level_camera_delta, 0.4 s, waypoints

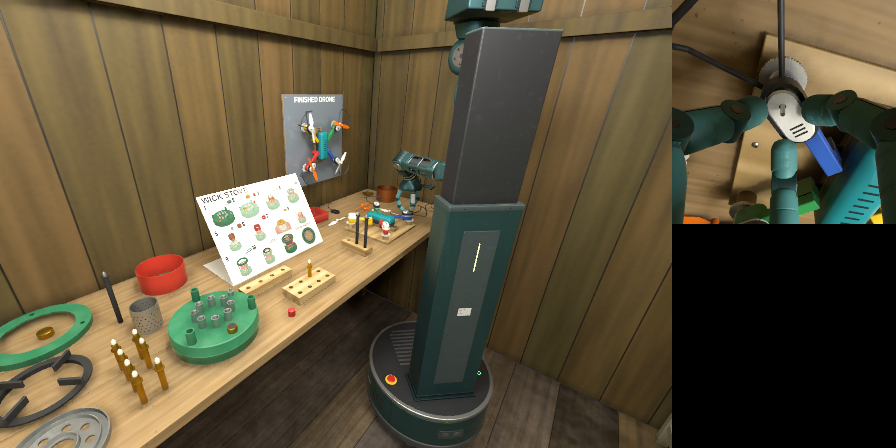R 334 488 1289, 0 100 0, -82 0 -58, 27, tips 0 -21 151, 19 11 151, -19 11 152. Base. Camera 1352, 0 40 92, 100 -1 0

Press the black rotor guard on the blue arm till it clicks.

R501520500500500500498t500499500i498499499m502499499 B500500500
